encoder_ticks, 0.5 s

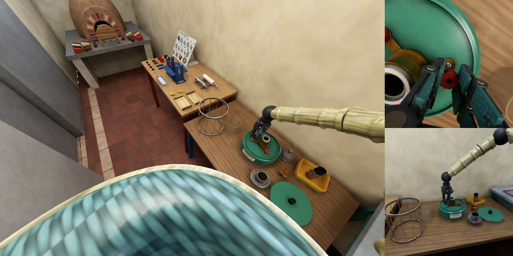R joints 98 8 46 79 -70 -51 -113, 798 52 850, 0 0 -100, 10 100 0, 22. Torso joints 780. Base. Camera 107 49 1621, 46 40 -80, 66 -75 0
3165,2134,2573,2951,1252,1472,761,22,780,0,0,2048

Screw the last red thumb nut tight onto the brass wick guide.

3157,2158,2599,2983,1205,1459,467,15,780,0,0,2048
